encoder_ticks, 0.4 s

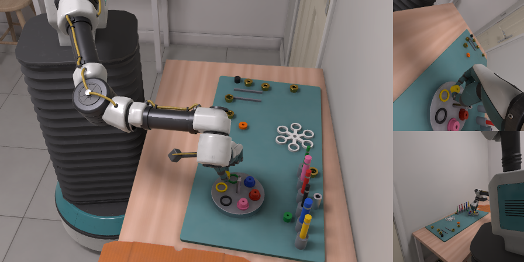R joints 18 67 70 102 -88 -99, 403 -561 68, 21 -4 -98, 21 98 0, 6, tips 15 32 124, 15 62 125, 7 44 63, -10 43 56, -22 42 51. Torso joints 315. Base. Camera 257 -1328 970, 6 72 -69, 100 -8 0
2248,2808,2846,3204,1043,922,6,15,32,124,15,62,125,7,44,63,-10,43,56,-22,42,51,315,0,0,2048

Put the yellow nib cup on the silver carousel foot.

2275,2797,2770,3187,992,840,0,16,46,120,17,48,120,7,45,63,-11,44,55,-21,41,52,315,0,0,2048
